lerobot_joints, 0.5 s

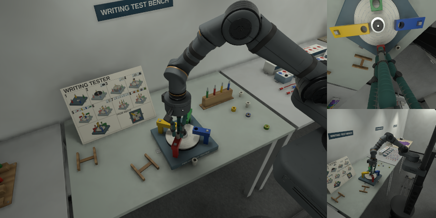R joints 5 -54 50 93 -9 44 44, 485 299 144, -2 2 -100, -15 -99 -2, 22. Torso joints 865. Base. Camera -19 559 786, 70 -28 -66, -43 -90 -7
{"j1.pos": 5.3, "j2.pos": -53.7, "j3.pos": 49.6, "j4.pos": 92.7, "j5.pos": -9.0, "j6.pos": 43.7, "j7.pos": 43.6, "grip.pos": 17, "t1.pos": 864.9, "forward.pos": 0.0, "left.pos": 0.0, "turn_left.pos": 0.0}

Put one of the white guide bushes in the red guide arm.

{"j1.pos": 5.3, "j2.pos": -53.8, "j3.pos": 51.5, "j4.pos": 92.3, "j5.pos": -8.4, "j6.pos": 41.8, "j7.pos": 44.1, "grip.pos": 11, "t1.pos": 864.9, "forward.pos": 0.0, "left.pos": -0.1, "turn_left.pos": 0.0}
